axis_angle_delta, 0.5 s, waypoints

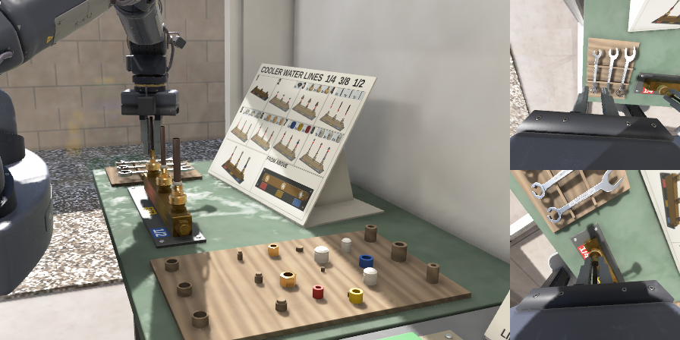R 381 275 883, 0 0 -100, 93 -37 0, 13. L 409 492 950, 0 0 -100, 0 -100 0, 24. Base. Camera 195 -843 1131, 34 91 -26, 94 -35 1

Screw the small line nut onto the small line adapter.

right position: -0.1 -0.1 -0.1; rotation: 0.00 0.00 -1.00 61.7; gripper: 0.8
left position: 0.0 0.0 0.0
base: 0.0 0.0 0.0
